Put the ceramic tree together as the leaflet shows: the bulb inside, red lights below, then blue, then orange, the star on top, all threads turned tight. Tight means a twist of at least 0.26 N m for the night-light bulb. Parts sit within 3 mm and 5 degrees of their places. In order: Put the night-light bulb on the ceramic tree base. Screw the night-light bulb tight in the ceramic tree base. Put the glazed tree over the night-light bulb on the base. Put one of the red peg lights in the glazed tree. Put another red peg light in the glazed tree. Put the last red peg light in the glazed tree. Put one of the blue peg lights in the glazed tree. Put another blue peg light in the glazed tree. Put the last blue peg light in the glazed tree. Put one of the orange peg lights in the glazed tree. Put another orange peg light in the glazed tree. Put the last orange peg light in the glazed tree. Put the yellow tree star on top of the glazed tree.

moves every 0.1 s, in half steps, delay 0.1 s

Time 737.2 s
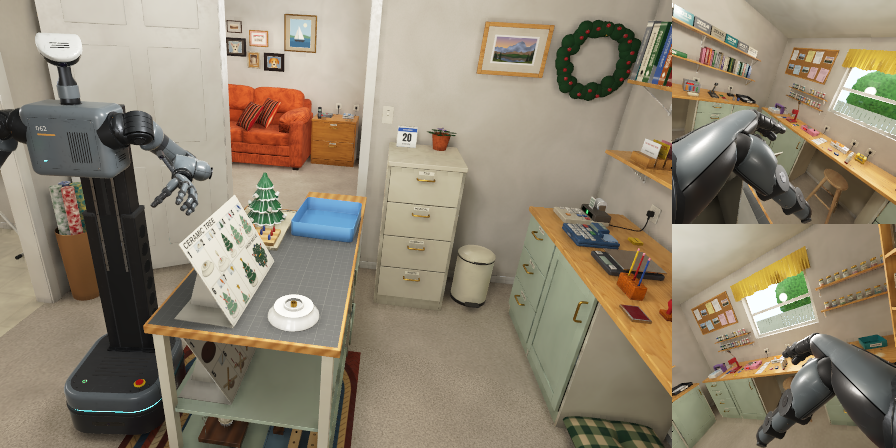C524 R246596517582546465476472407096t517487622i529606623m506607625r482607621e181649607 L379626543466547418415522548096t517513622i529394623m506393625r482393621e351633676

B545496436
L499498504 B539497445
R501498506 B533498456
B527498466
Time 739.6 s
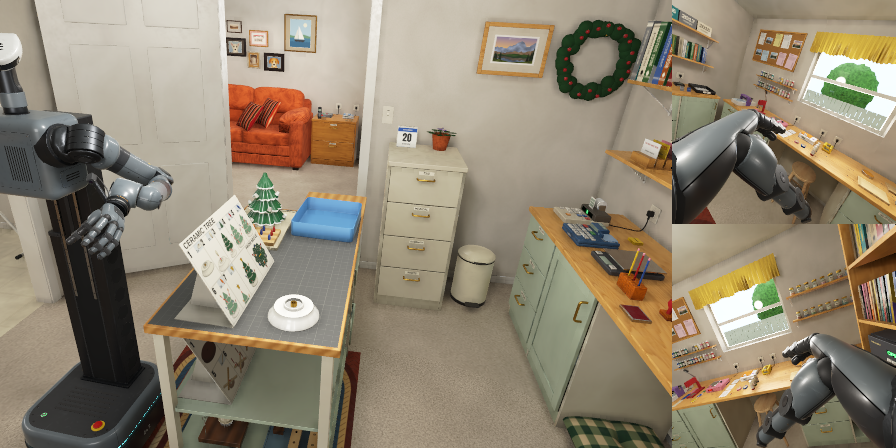C524 R220596472576546454463471412096t517487622i529606623m506607625r482607621e168649570 L355625480455547424423522560096t517513622i529394623m506393625r482393621e346632615

B550503544
R502500497 B553503548
B556503550
B558504550
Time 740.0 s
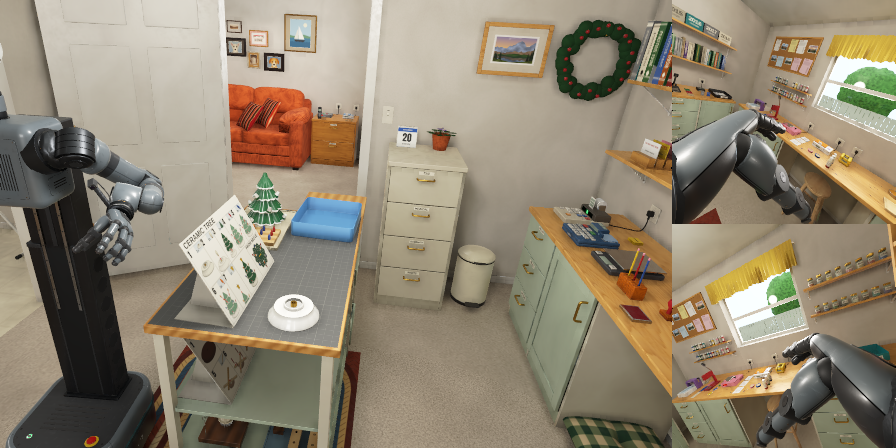C524 R233596446581546464475471407096t517487622i529606623m506607625r482607621e169649536 L366625471465547419416522549096t517513622i529394623m506393625r482393621e339632604

B562504554
B565504554
B567504554
B569504558
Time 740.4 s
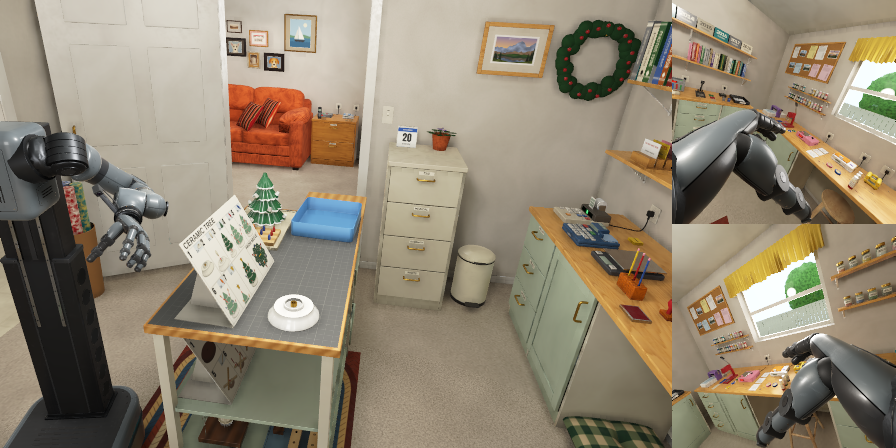C524 R254596417586546477490471405096t517487622i529606623m506607625r482607621e176649495 L381625463478547414409522535096t517513622i529394623m506393625r482393621e333632590

L503500500 B570505560
L503500502 B572505561
B574505562
B574505561
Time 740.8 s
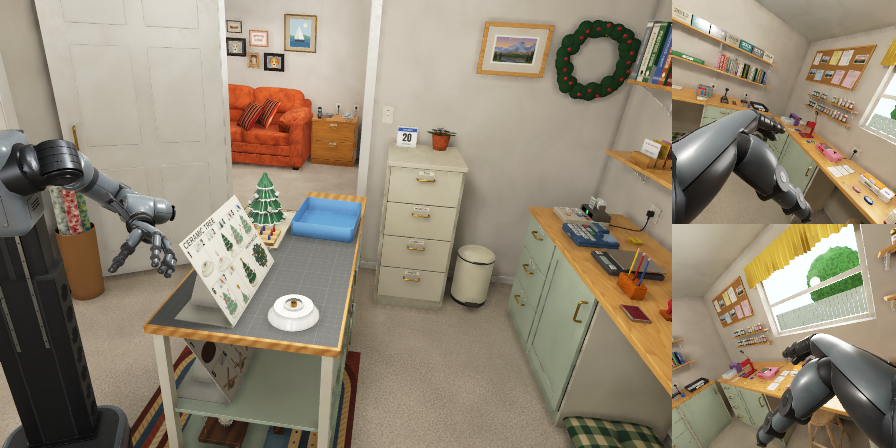C524 R283596387589546494508471405096t517487622i529606623m506607625r482607621e192649450 L400625456495547412404522518096t517513622i529394623m506393625r482393621e330632572

B574505562
B575505563
B577505564
B577505565
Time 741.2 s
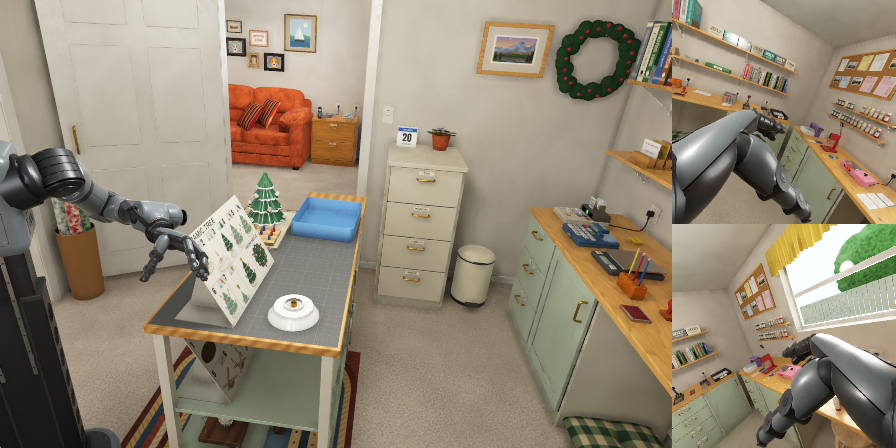C524 R319596361588546511526471408096t517487622i529606623m506607625r482607621e218649406 L421625452511547412403522499096t517513622i529394623m506393625r482393621e330632552

B577506565
B575505564
B576505563
B574505562
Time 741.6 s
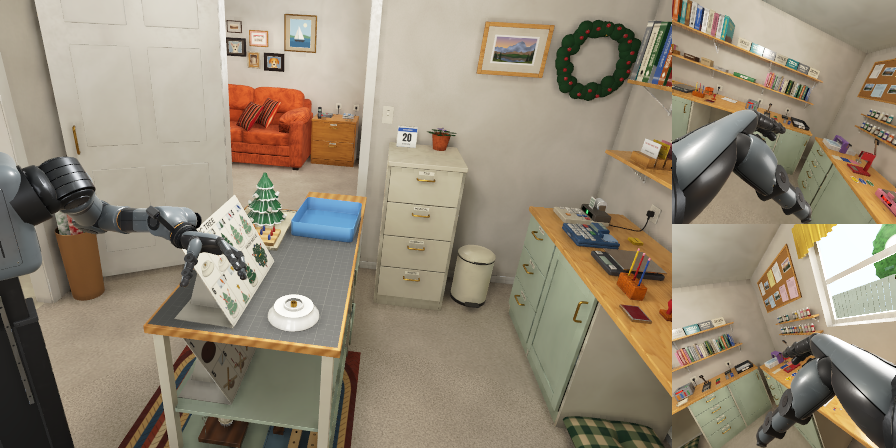C524 R362596343584546528544472415096t517487622i529606623m506607625r482607621e253649367 L443625452529547416405522480096t517513622i529394623m506393625r482393621e333632533

B574505563
B572505560
B571505558
B568504556
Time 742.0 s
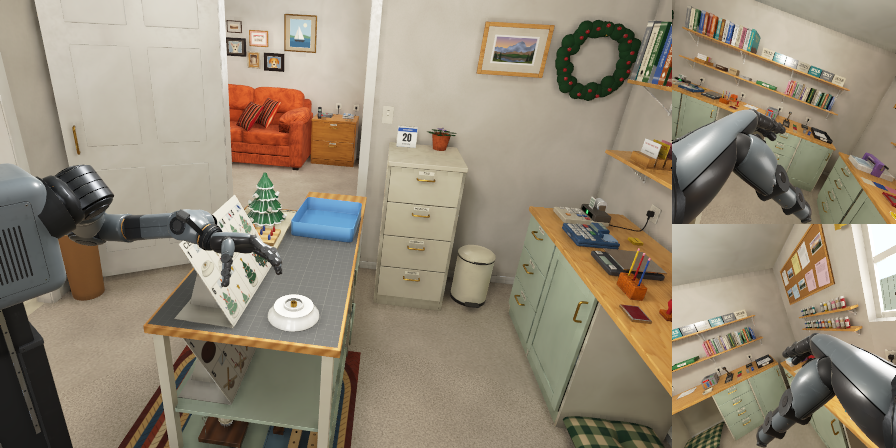C524 R404596335577546544560471425096t517487622i529606623m506607625r482607621e293649337 L463625457544547423410522462096t517513622i529394623m506393625r482393621e340632515

B567504554
B564504552
B561504550
B559503546
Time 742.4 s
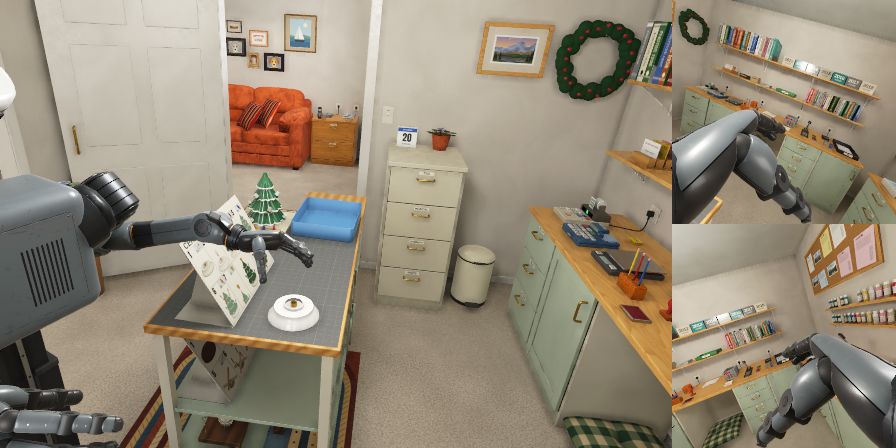C524 R445596334568546557572472437096t517487622i529606623m506607625r482607621e335649316 L481626465557547433419522446096t517513622i529394623m506393625r482393621e349632500

B556503542
L499500502 B553502541
B549502538
B546502535
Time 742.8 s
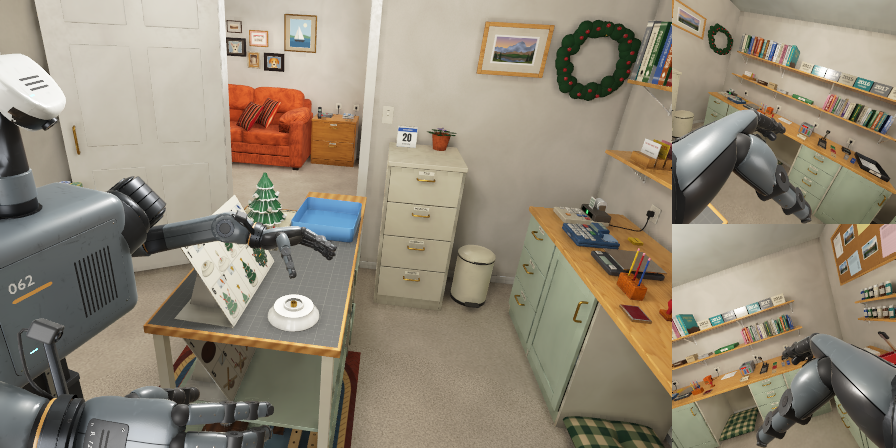C524 R478596339559546566581472448096t517487622i529606623m506607625r482607621e372649305 L495626474567547442427522435096t517513622i529394623m506393625r482393621e359632489

B542501533
B539501529
B536501527
R498500499 B531501524
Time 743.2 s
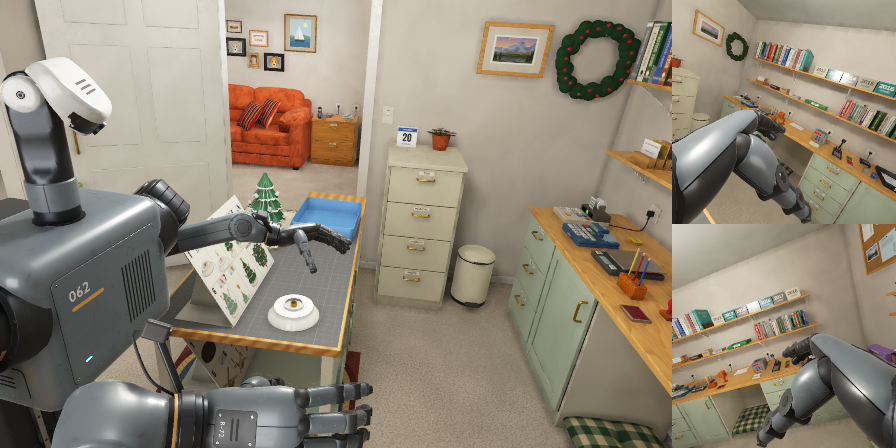C524 R503596346551546572586471457096t517487622i529606623m506607625r482607621e401649300 L505626482573547449435522427096t517513622i529394623m506393625r482393621e368632482

B527500520
B523500515
L497498498 B519500514
B515500512
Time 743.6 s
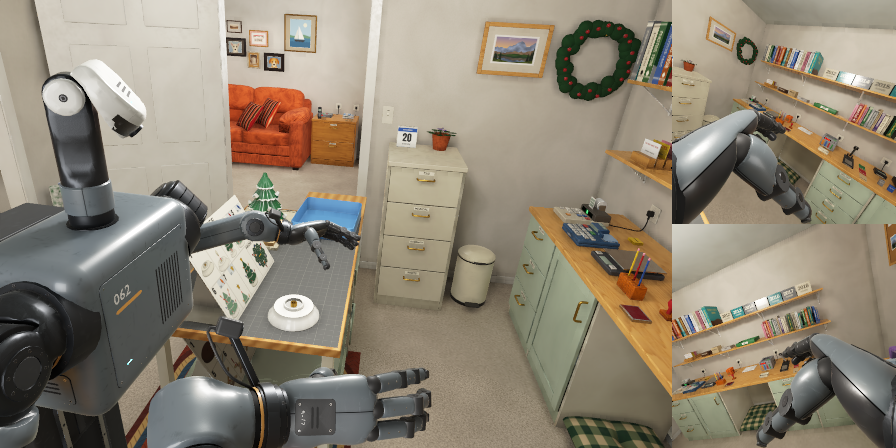C524 R518596351546546576589472463096t517487622i529606623m506607625r482607621e420649299 L511626487576547455440522423096t517513622i529394623m506393625r482393621e375632477

B510500509
B506500505
R496498499
hold
